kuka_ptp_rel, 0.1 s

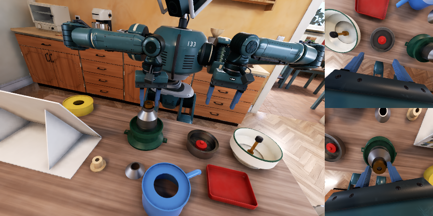R joints 98 28 -87 112 -81 93 -116, 377 -58 184, 0 0 -100, 36 -93 0, 46. L joints 117 57 -99 126 -70 93 -112, 347 207 225, 0 0 -100, 0 -100 0, 82. Torso joints 317. Base. Camera 852 40 481, -84 -8 -54, -17 98 13

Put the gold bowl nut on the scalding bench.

R: PTP_REL {A1 0.39, A2 -0.04, A3 -0.31, A4 0.01, A5 0.16, A6 -0.28, A7 11.69}
